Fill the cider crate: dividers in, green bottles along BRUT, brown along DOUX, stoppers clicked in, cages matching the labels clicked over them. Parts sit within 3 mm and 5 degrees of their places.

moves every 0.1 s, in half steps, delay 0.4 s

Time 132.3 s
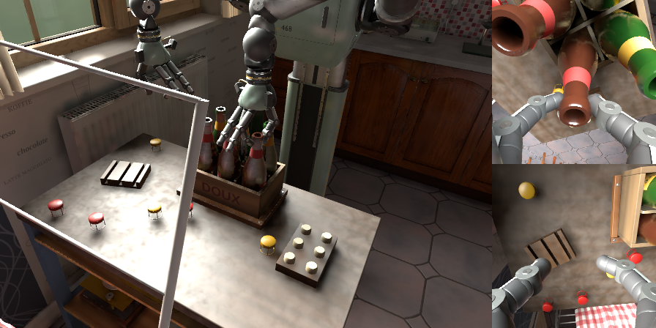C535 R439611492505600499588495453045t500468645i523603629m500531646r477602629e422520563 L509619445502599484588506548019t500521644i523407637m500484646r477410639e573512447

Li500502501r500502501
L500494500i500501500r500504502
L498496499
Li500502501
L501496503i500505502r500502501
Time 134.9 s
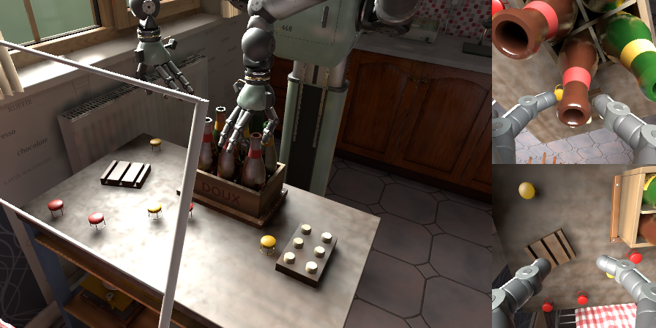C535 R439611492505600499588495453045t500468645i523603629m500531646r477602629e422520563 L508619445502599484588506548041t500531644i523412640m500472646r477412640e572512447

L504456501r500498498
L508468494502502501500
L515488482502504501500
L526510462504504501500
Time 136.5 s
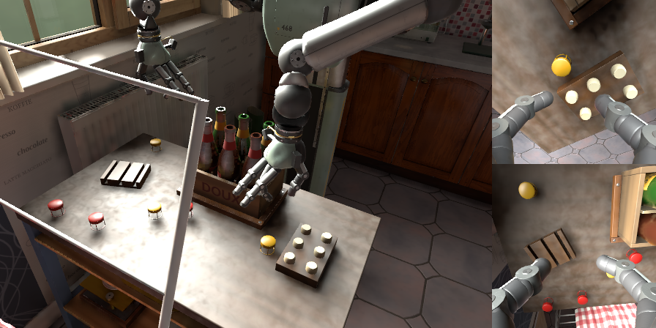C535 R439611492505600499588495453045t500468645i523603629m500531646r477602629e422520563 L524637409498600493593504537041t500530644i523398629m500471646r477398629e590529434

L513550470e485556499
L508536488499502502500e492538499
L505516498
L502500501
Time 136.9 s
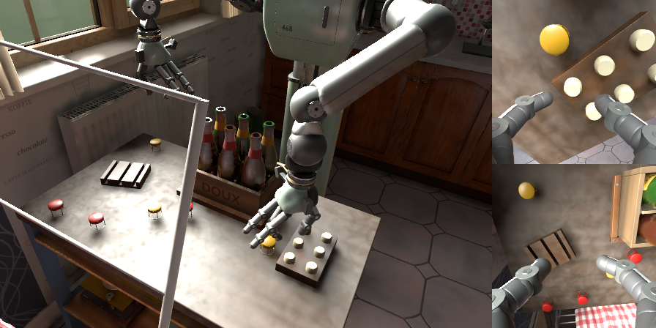C535 R439611491505600499588495453045t500468645i523603629m500531646r477602629e422520563 L530653394497600498595503532041t500530644i523398629m500471646r477398629e590544431

L501498503500500500500
hold
hold
hold
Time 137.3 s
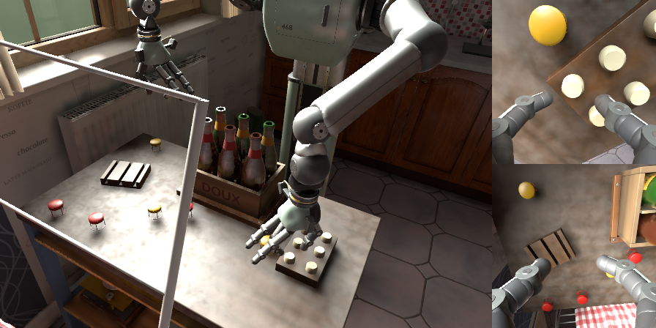C535 R439610492505600499588495453045t500468645i523603629m500531646r477602629e422520563 L531659391497600498595504530041t500530644i523398629m500471646r477398629e589552431

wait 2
L499498502
hold
L501498503
hold
Lm500501500
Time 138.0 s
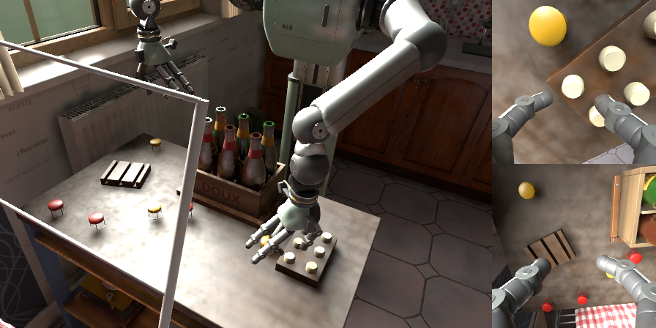C535 R439611492505600499588495453045t500468645i523603629m500531646r477602629e422520563 L531659391497600498595503530041t500530644i523398629m500471646r477398629e589552431

L502510501t500496500m500504500
L502524501t500493500m500508500
L501530503t500490500m500505500
L501528503t500496500m500505500
L502518501t500496500m500505500
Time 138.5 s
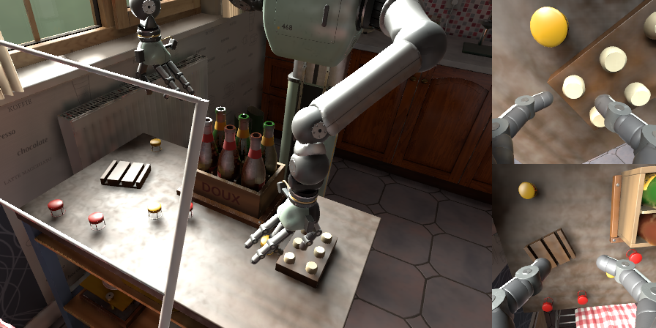C535 R439611492505600499588495453045t500468645i523603629m500531646r477602629e422520563 L531659391497600498595503530041t500530644i523398629m500472646r477398629e588552431

Lt500500501m500502500
Lt500496499i500502502m500506498r500502502
Lt500493498i500506505m500511496r500505504
Lt500491497m500513495r500506505
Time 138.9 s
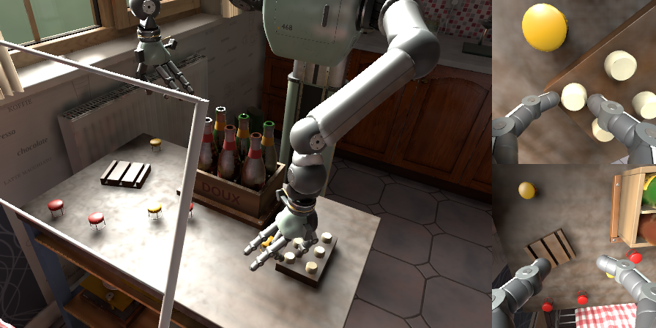C535 R439611491505600499588495453045t500468645i523603629m500531646r477602629e422520563 L531666391497600499595503530027t500523644i523398629m500478646r477398629e587556431

Li500506505m500511497r500506505
Li500506505r500506505
Li500507505r500507505
L501496503t500492498i500507505m500511496r500507505
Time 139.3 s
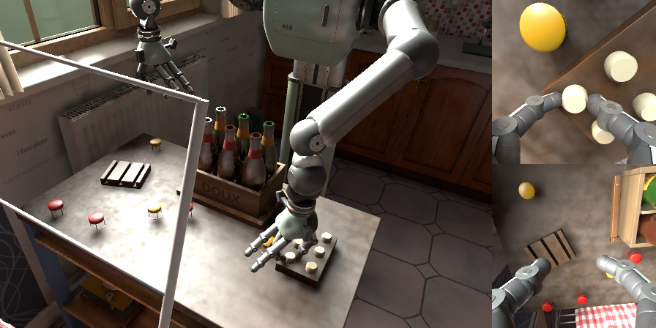C535 R439611492505600499588495453045t500468645i523603629m500531646r477602629e422520563 L531666391497600499595503530022t500522644i523401632m500482646r477401632e586557432

L501482503i500507504r500507504
L501462503t500492498i500507504m500512496r500507504
L499444508i500506503r500507504
L492434516i500506503r500507504
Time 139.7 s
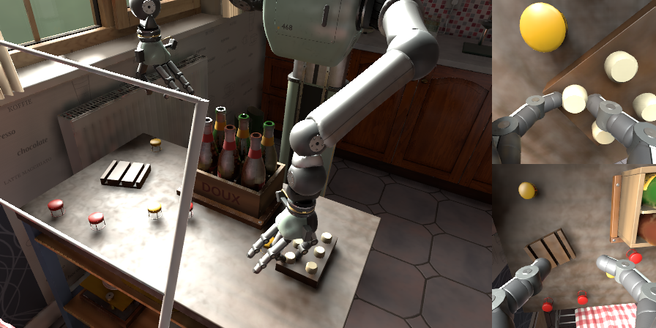C535 R439611492505600499588495453045t500468645i523603629m500531646r477602629e422520563 L531666391497600499595503530021t500521644i523408638m500482646r477408638e586557432

L480424533e499452502
L467418552i500505502e492448506
L459418562e487450508
L456424565501500498500
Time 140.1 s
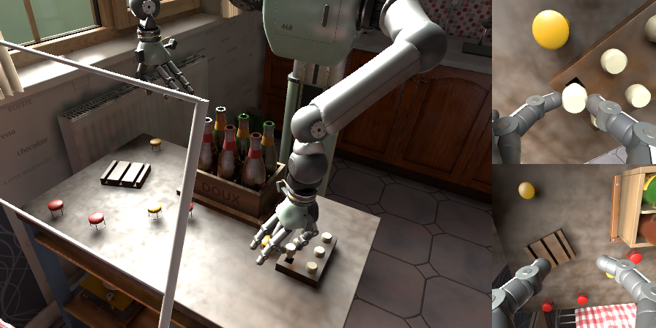C535 R439611491505600499588495453045t500468645i523603629m500531646r477602629e422520563 L530657392497600498595504530021t500521644i523416642m500482646r477416642e589552431

L454422564
L456426565
L455424567503500499500e466450520
L455424567e459442526
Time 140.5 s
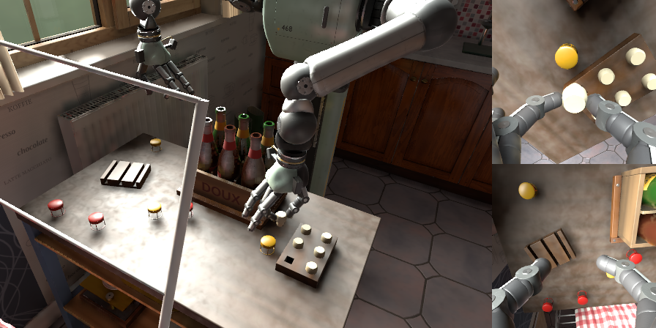C535 R439611492505600499588495453045t500468645i523603629m500531646r477602629e422520563 L524642402497600498595504530021t500521644i523421644m500482646r477420644e589541432

L455426569e460440530
L456430571e458442534
L455434573e458448536
L454438577e456450540
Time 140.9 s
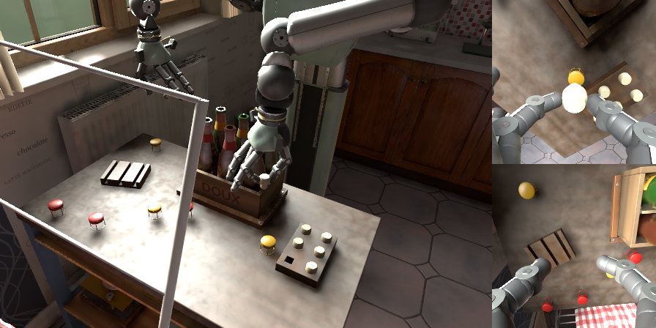C535 R439611491505600499588495453045t500468645i523603629m500531646r477602629e422520563 L512624418497600499595503530021t500521644i523422645m500482646r477420645e585531435

L457448580501500498500e454460539
L460458583e456474535
L465474575e463488527
L475488559e470496519
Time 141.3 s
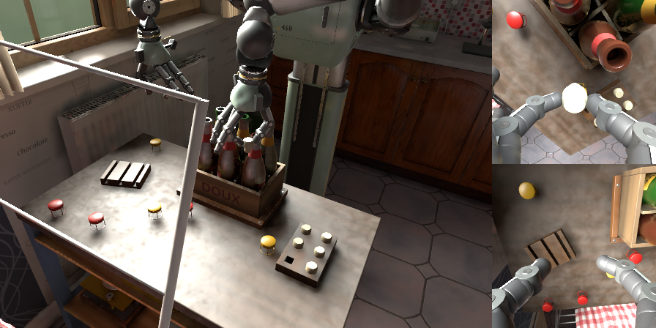C535 R439611492505600499588495453045t500468645i523603629m500531646r477602629e422520563 L502609434498600499595502530021t500521644i523422645m500482646r477420645e577518442

L485502537502500501500
L495512520
L500512506
hold
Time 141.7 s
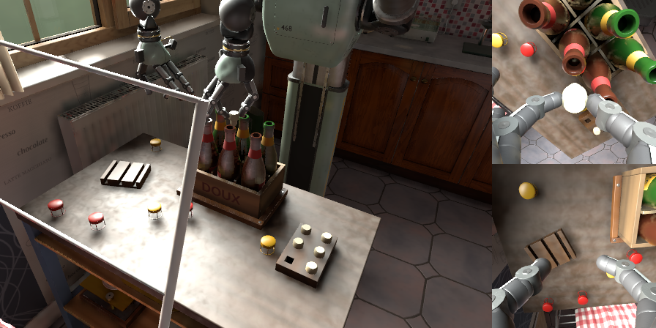C535 R439611492505600499588495453045t500468645i523603629m500531646r477602629e422520563 L493602450499600499595502530021t500521644i523422645m500482646r477420645e568511449

L504498501
hold
L504498501
hold
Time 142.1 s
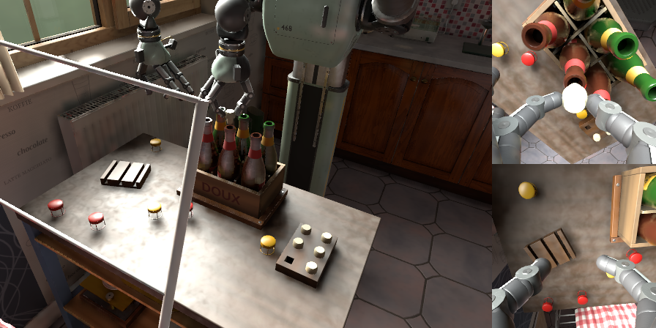C535 R439611491505600499588495453045t500468645i523603629m500531646r477602629e422520563 L491604454499600500595501530021t500521644i523422645m500482646r477420645e566512450

L504500499
L504500499
hold
hold
L504512501
